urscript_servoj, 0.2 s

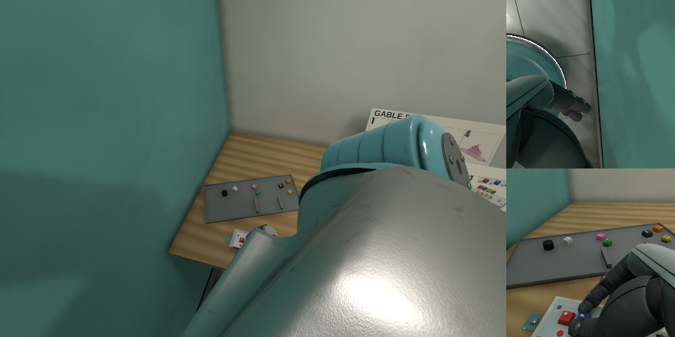R joints -43 12 -10 111 -66 -41 152, 242 -304 37, 68 18 -71, 26 -97 0, 2, tips 16 34 125, 16 57 126, 7 44 67. L joints -36 35 -19 98 45 -12 147, 220 241 -21, 80 -56 -24, 21 -11 97, 96, tips 15 12 123, 21 -106 124, 4 -106 125. Torso joints 420. Base. Head -58 48. Camera 77 -67 695, 36 -57 -74, -85 -53 0
servoj([-0.7555, 0.2178, -0.1702, 1.9299, -1.1593, -0.7115, 2.6490]) # right
rq_move(251) # right
set_thumb([0.016, 0.034, 0.125]) # right
set_index([0.016, 0.057, 0.126]) # right
set_middle([0.007, 0.044, 0.067]) # right
servoj([-0.6301, 0.6102, -0.3328, 1.7133, 0.7863, -0.2161, 2.5594]) # left
rq_move(0) # left
set_thumb([0.015, 0.012, 0.123]) # left
set_index([0.021, -0.106, 0.124]) # left
set_middle([0.004, -0.106, 0.125]) # left
set_torso([0.420])
set_base([0.000, 0.000, 0.0000])
set_head([-1.0116, 0.8364])

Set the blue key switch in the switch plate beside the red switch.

servoj([-0.7548, 0.2160, -0.1704, 1.9265, -1.1640, -0.7103, 2.6524]) # right
rq_move(255) # right
set_thumb([0.016, 0.037, 0.124]) # right
set_index([0.016, 0.055, 0.126]) # right
set_base([0.000, 0.000, 0.0001])
set_head([-1.0089, 0.8360])
